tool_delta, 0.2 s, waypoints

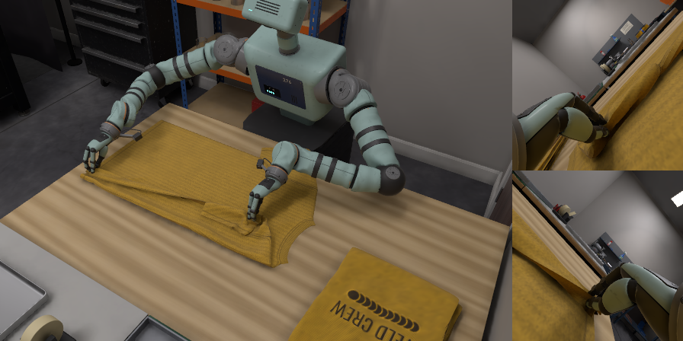R -498 898 1064, -27 85 -45, -43 -52 -74, 0, tips 13 31 105, 18 42 106, 3 40 105. L -5 898 866, -27 85 -45, 44 52 73, 0, tips 12 -32 105, 18 -43 106, 4 -41 105. Base. Camera 923, 0 65 76, 100 -1 0

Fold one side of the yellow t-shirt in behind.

R500500500t503521490i498488493m501498497 L500500500t503479489i498512493m500501497
